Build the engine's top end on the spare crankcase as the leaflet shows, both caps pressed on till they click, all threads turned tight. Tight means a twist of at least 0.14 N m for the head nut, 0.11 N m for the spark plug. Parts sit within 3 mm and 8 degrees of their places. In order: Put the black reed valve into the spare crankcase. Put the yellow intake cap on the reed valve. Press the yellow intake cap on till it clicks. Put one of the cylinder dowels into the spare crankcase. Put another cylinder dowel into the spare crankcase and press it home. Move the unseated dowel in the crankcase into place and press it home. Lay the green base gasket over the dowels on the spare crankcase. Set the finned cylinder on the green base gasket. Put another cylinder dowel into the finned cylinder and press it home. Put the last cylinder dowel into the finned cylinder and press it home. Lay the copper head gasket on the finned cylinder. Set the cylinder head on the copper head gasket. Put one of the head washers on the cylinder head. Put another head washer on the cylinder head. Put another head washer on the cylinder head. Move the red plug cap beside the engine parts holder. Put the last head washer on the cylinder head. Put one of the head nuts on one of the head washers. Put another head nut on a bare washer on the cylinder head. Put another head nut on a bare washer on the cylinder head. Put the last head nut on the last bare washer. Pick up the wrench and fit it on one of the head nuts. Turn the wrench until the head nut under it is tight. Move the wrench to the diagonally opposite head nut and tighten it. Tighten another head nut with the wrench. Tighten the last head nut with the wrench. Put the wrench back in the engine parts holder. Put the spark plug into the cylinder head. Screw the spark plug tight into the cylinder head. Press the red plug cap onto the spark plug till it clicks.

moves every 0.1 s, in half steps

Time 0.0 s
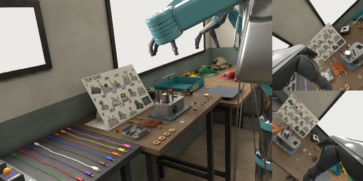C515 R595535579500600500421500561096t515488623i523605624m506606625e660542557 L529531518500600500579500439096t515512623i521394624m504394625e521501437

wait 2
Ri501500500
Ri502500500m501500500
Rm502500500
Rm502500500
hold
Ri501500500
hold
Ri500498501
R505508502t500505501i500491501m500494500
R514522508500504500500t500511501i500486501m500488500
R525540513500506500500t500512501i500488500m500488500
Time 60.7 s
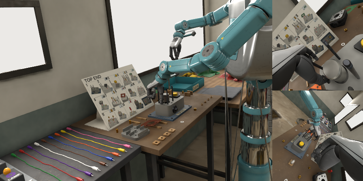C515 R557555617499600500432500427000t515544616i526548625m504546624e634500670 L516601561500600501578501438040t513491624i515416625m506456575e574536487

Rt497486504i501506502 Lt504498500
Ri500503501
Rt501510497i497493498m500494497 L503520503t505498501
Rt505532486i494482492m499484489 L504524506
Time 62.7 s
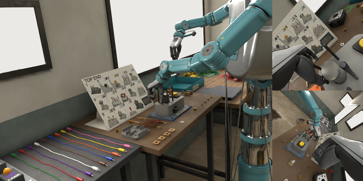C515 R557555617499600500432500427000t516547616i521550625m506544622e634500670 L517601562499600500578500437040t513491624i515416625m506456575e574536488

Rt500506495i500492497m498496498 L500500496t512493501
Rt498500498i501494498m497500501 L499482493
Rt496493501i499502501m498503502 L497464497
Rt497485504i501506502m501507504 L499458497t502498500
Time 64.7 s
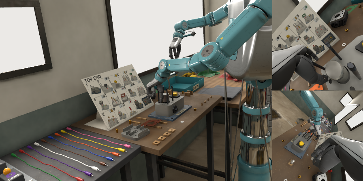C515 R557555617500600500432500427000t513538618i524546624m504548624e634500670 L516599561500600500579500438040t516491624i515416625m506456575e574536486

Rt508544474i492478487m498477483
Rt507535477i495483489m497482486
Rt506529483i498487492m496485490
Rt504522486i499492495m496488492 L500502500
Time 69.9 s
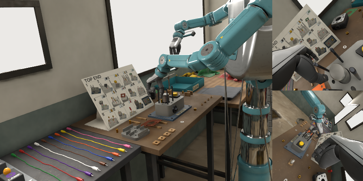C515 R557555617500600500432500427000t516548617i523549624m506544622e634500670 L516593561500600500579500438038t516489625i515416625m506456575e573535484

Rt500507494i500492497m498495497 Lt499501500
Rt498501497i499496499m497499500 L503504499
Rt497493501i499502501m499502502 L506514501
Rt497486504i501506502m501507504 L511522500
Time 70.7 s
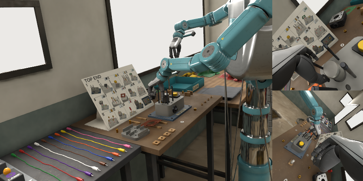C515 R557555617500600500432500427000t513539619i525549625m505548624e634500670 L518598561500600500579500438039t515490625i515416625m506456575e574536485

Rt508543474i492476487m498478484 L487508501
Rt506533480i496482490m498482488 L487506499
Rt505526485i499485492m497486491
Rt503519488i499490495m497489493
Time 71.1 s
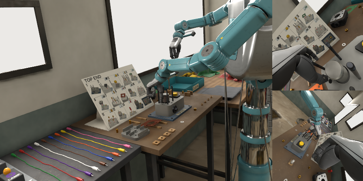C515 R557555617500600500432500427000t514544618i521547624m507547623e634500670 L516599561500600500578500438039t515490625i515416625m506456575e574536486

Rt502512493i501493498m497493496
Rt500505496i501498500m497496499
Rt499497500i500503501m498500501 L500502500
Rt499488503i501506502m502505503 L500506500t500501499
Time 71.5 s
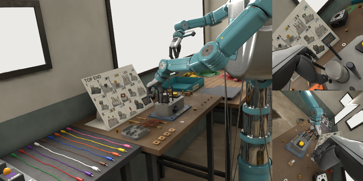C515 R557555617500600500432500427000t514543617i525547625m504546624e634500670 L516599561500600500579500438039t515490625i515416625m506456575e574536486

Rt499488503i501506502m502505503 L499510502
Rm501504502 L501510503
Rt501508498i498496499m500495497
Rt504530487i494484492m499485489
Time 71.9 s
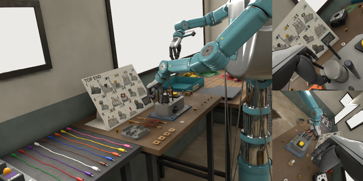C515 R557555617500600500432500427000t514539619i524549625m505547624e634500670 L516600561500600501578500438040t515492624i515416625m506456575e574536487

Rt508543474i492476486m498478483
Rt506535477m498482486 Lt500499501
Rt504528482i497485491m497485490
Rt503521487i498489494m497489493 L499508502
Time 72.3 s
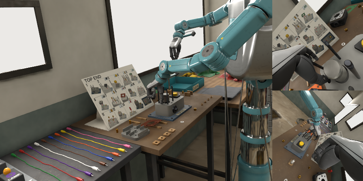C515 R557555617500600500432500427000t515544618i521547624m506546623e634500670 L516601561500600501578501438040t515492624i515416625m506456575e574536487

Rt501515491i500492497m498492495 L498512504
Rt500508494i503494498m497496498 Lt500498500
Rt499501498i504499500m497499501
Rt498494501i501505502m497503503
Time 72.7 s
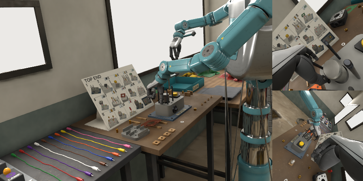C515 R557555617499600500432500427000t515543617i525547624m504546623e634500670 L516601561500600501578501438041t515492624i515416625m506456575e575536487

Rt498488503i501507502m500506503
Ri501505502
Rt501506499i498496499m500496498 L498512504
Rt504529487i495484493m499485490 L498518504t501497500
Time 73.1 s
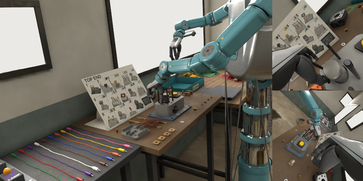C515 R557555617499600500432500427000t514538619i525550626m504548625e634500670 L516601561500600501578501438041t514492624i515416625m506456575e575536487

Rt508543474i492475486m498477483 L498520504t501496500
Rt506534478i492483490m497482486
Rt503527483i495489494m496486491
Rt502521487i497490495m497489493 Lt502495501
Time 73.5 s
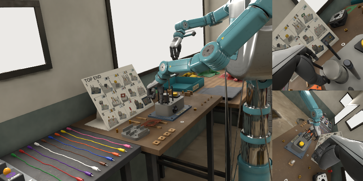C515 R557555617499600500432500427000t515544618i521547624m507546623e634500670 L516601561500600502578501438041t514493624i515416625m506456575e575536487

Rt501514491i499493496m498492495 Lt502494501
Rt500508494i503494498m497496498
Rt500501498i505499500m497500501 L498526504
Rt498493501i502504502m498504503 L498530504t503493500
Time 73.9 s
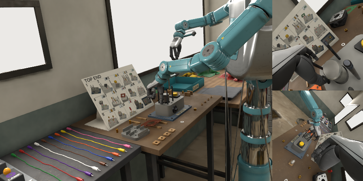C515 R558554616499600500432500427000t515543617i524547625m504546623e634500670 L516601561499600502578501438042t514493624i515416625m506456575e575536488

Rt498487503i502507502m500506504 L498530504
Rt498489503 Lt503492501
Rt500506499i499495499m500496498 L498530504t504492501
Rt504529487i495486493m499485489
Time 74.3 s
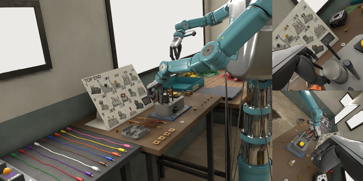C515 R558554616499600500432500427000t513538618i525548625m504548625e634500670 L516601561500600502578501437042t514493624i515416625m506456575e574536488

Rt508544474i492478487m498477483 Lt504491501
Rt507535478i494484490m497482486 L500532504
Rt504528483i496490494m496485490 L502536505t505490501
Rt503521487i498492496m496489493 L502538505
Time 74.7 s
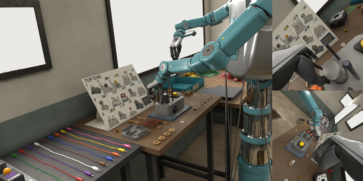C515 R558554616499600500432500427000t514544618i521545623m507547623e634500670 L516601562500600502578501437042t513493624i515416625m506456575e575536488

Rt502514491i500493497m498491495 L502538505t506489501
Rt501508495i504495499m496496498 Lt507489501
Rt501501498i506501501m496500501 Lt509489501
Rt499493501i502506502m498503502
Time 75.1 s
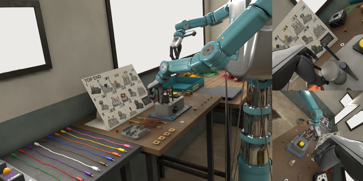C515 R558554616499600500432500427000t514543617i524546624m503548624e634500670 L517601562499600500578501437041t510493624i515416625m506456575e575536489

Rt499488503i502508502m501505503 L498532499t510488501
Ri502507502 L499518497t510487501
Rt501506499i500499500m500496498 L498502495
Rt505529487i496488494m499485490 L498484495
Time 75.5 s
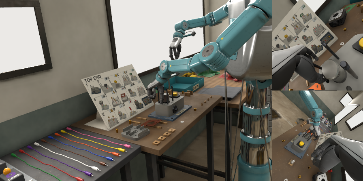C515 R557555617500600500432500427000t513538619i525548625m504549625e634500670 L517601561500600499578500438035t516486625i515416625m506456575e575536487

Rt508543474i493479487m498477483 L498466495e490492478
Rt506534478i493484490m497482486 L499458497t501497500
Rt504528483i496490494m495486490 L501466498t498505500
Rt503521487i498491495m496489493 L500482500t496509500
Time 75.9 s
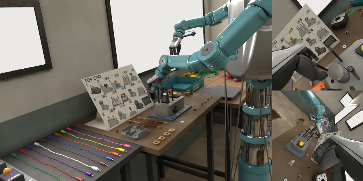C515 R557555617500600500432500427000t514544618i520546624m507547623e634500670 L517593561500600500578500438032t519483625i515416625m506456575e573535484

Rt502514491i500494497m497493496 Lt496509499
Rt501508495i504495499m496496499
Rt501501499i506500501m498500501
Rt500492502i503505502m502503503
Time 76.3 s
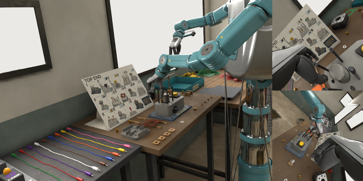C515 R557555617500600500432500427000t514543617i524547625m503547624e634500670 L517593561500600500579500438039t515490624i515416625m506456575e573535484

Rt499487503i502507502m502506503 L504508500
Rt499489503m501505502 L508518501
Rt501506498i499498499m500496497 L511524500
Rt504529488i496487494m499484490 L508524501
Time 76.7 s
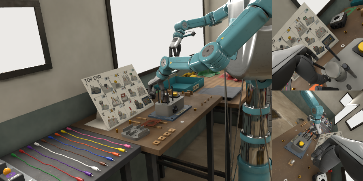C515 R557555617500600500432500427000t513538618i524546624m504549624e634500670 L518597561500600500579500438039t515490624i515416625m506456575e574536484

Rt508543474i493479487m498477483 L502518501
Rt507535478i494486491m497482487 L496514500
Rt505528483i496491494m496485490 L491510500
Rt504521487i498493496m496488493 L488508501
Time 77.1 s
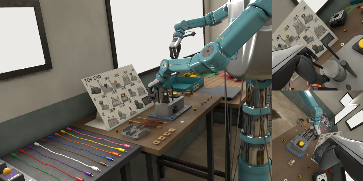C515 R557555617500600500432500427000t513545618i521544623m507548624e634500670 L517599561500600500579500438039t515490624i515416625m506456575e574536485

Rt503514491i501495498m497492495 L491504500
Rt502507495i503497499m496494497
Rt502500499i505501501m498497499 L498500499
Rt500491503i502507503m503502502
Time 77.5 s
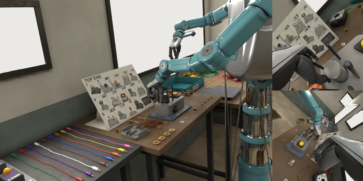C515 R557555617500600500432500427000t514544616i525546624m503548624e634500670 L516600561500600500579500438039t515490624i515416625m506456575e574536486

Rt499486504i502509503m503505503
L499502502
Rt501506499i498496499m500496498 L499506502
Rt505529487i495486493m498484489 L500510500
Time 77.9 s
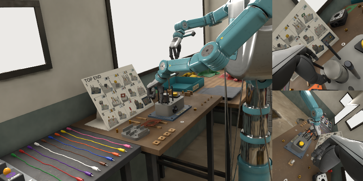C515 R557555617500600500432500427000t513538619i525548625m505549625e634500670 L516600561500600500579500438039t515491624i515416625m506456575e574536487

Rt508544474i492478487m497476483 L500508500
Rt506535477i493484490m497481486 Lt500500501
Rt504528483i496490495m496485490
Rt503521487i498492496m496488493
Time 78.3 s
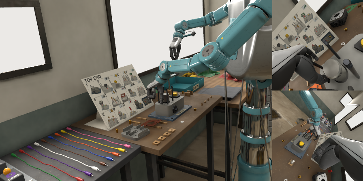C515 R557555617500600500432500427000t513544618i520546624m507547623e634500670 L516601561500600501578501438040t515491625i515416625m506456575e574536487

Rt502515491i500494497m498491495
Rt502508495i505495499m496495498 L499508502
Rt502502498i506501501m497500501 L499512502
Rt500494501i503506502m497503502 L497514501
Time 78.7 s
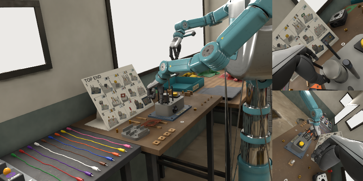C515 R557555617499600500432500427000t513544617i524546624m504548624e634500670 L516601561500600501578501438040t515491625i515416625m506456575e574536487

Rt499488503i502508503m501505503
Ri502506502 Lt500499500
Rt501506498i499496499m500496497
Rt505529487i494484493m499484489
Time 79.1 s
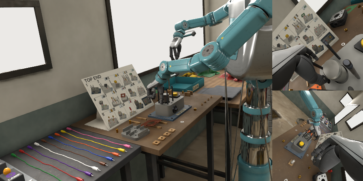C515 R557555617499600500432500427000t513539618i526549625m505549625e634500670 L516601561500600501578501438041t515492624i515416625m506456575e574536487

Rt508543474i491476486m498477482 L498516499
Rt506534478i493483489m497481486 L498520499t501498500
Rt504527483i495489493m496486490 L498524499
Rt502520487i498490495m497489493 L498524499t501497500
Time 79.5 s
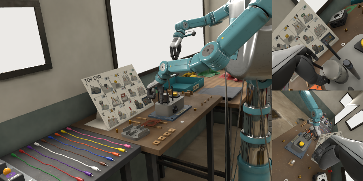C515 R557555617499600500432500427000t515545618i521547624m507547623e634500670 L516601561499600501578501438041t514493624i515416625m506456575e574536487

Rt501514491i500492497m498491495 L498524499
Rt501507495i504494499m497496499 Lt501496501
Rt501501498i506499500m497500501
Rt498493501i501505502m498503503 Lt502495501
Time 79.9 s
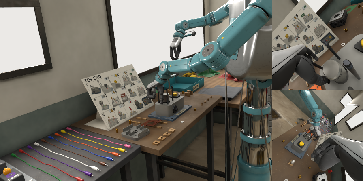C515 R557555617499600500432500427000t515543617i525546624m504547624e634500670 L516601561500600501578501438041t514492624i515416625m506456575e574536488

Rt498488503i501508502m500506503 L498528499t502495501
Rm500505503 L499534502
Rt501506499i498496499m500496498 Lt502494501
Rt504529488i495486494m499484490
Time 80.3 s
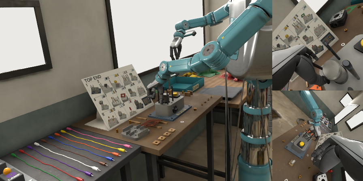C515 R558554616499600500432500427000t514538618i524548625m505549625e634500670 L516601562500600501578501438042t513493624i515416625m506456575e574536488

Rt508543474i493478487m498476482 Lt504493501
Rt506534478i493483489m497481486
Rt504528483i496489494m496486490 Lt504492501
Rt503521487i498491495m497489493 L499536502
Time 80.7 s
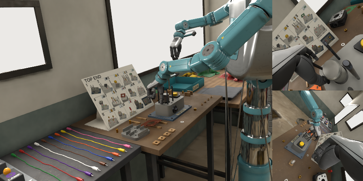C515 R558554616499600500432500427000t514544618i520547624m507547623e634500670 L516601562500600501578501438041t513493624i515416625m506456575e574536488

Rt502514491i500493497m498492495 L499538502t505492501
Rt501508494i505494498m497496498 L498540504t505491501
Rt501501498i506500501m497500501
Rt499493501i502505502m497503502 Lt506490501
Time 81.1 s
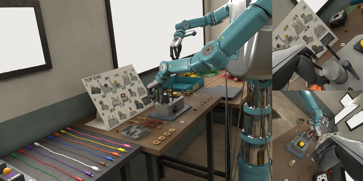C515 R558554616499600500432500427000t514543617i525547625m504547624e634500670 L516601562500600501578501437042t513493624i515416625m506456575e574535488

Rt498488503i502508502m500506503
Rm500505503 Lt507489501
Rt501506499i499496499m500496498
Rt505529487i495484493m499484490 L500530500t508488501
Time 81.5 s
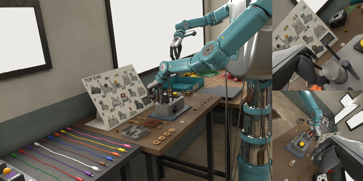C515 R558554616499600500432500427000t514538618i525550626m504549625e634500670 L516601562499600501578501437041t513492624i515416625m506456575e574536488

Rt508543474i491475486m498477482 L502514496
Rt506534478m497482486 L502496496
Rt505529483i501484491m496487491 L503476497t507490501
Rt503522487i499489494m497490494 L503462499t503494500
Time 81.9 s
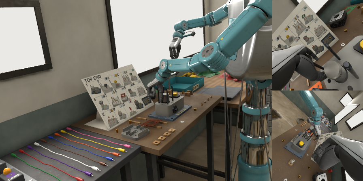C515 R557555617500600500432500427000t515544618i522546624m507547623e634500670 L517598561500600500578500438031t520482625i515416625m506456575e574536486

Rt502515491i500493497m497493496 L503460499t499501500
Rt501508495i502496499m496496499 L500474500t496508499
Rt500500498i503499500m498499500 L498488499t495509499
Rt498490503i501504502m502505503
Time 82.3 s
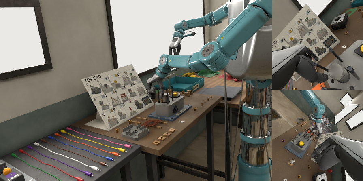C515 R557555617500600500432500427000t515545616i525548625m503545623e634500670 L517593561500600500578500438037t516488624i515416625m506456575e573535484

Rt498485505i501507502m502507504
hold
Rt500497502i499500500m501500500
Rt503522492i496487495m500488493 L502506501t500501500
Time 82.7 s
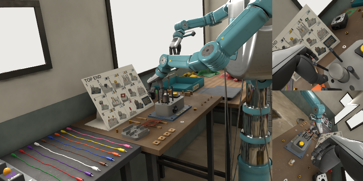C515 R557555617500600500432500427002t513534620i526552626m505550626e634500670 L517593561500600500579500438039t515490624i515416625m506456575e573535484

Rt507540478i492478488m498479485 L504514500
Rt507539475i492478487m498480485 L506522501
Rt504528482i494485491m499485489 L504524502
Rt502520487i496487493m498488492 L502522501
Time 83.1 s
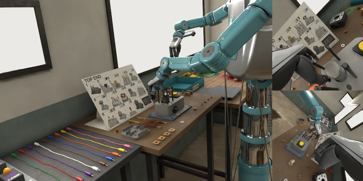C515 R557555617500600500432500427000t515549616i523547624m506545622e634500670 L518597561500600500579500438040t515491624i515416625m506456575e574536484

Rt501513491i498490495m498492495 L497516501
Rt500507495i500493498m498495498 L493510501
Rt498500498i499497499m498499500 L488508501
Rt497493501i499502501m499502502 L489508500
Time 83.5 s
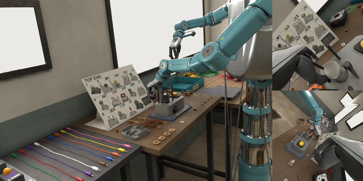C515 R557555617500600500432500427000t515547615i525546624m504544622e634500670 L516600561500600500579500438040t515491624i515416625m506456575e575536486

Rt497486504i501506502m501507504 L494504499
Rt497485504i501506502m501507504
hold
Rt500507498i498495498m500496497
